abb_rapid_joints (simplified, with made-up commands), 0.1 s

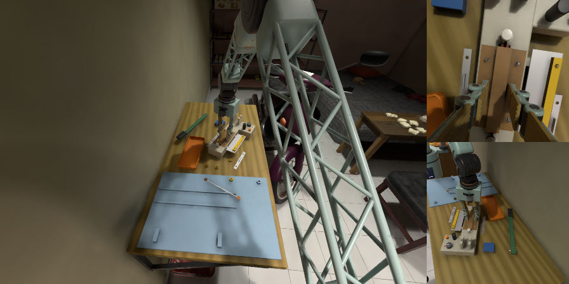R joints -14 49 89 0 42 39, 875 215 83, 0 0 -100, -42 -91 0, 34. Torso joints 145. Camera 63 217 760, 73 6 -68, 9 -100 0
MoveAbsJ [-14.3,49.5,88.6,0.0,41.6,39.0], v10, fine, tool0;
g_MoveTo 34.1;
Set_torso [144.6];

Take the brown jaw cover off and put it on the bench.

MoveAbsJ [-14.3,49.5,88.7,0.0,41.5,39.0], v10, fine, tool0;
g_MoveTo 18.1;
